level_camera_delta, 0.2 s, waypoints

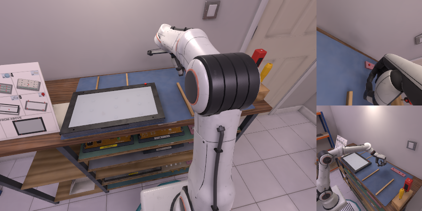R 149 463 712, 33 94 -8, 36 -5 93, 0, tips 25 57 155, 27 74 157, 9 61 101, -14 57 90, -30 56 81. Base. Head -11 46. Camera 538, 0 72 70, 100 0 0

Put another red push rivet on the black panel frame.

R500500500499500500500t500502499i500497498m500501498r500501498l500501498 B500500500
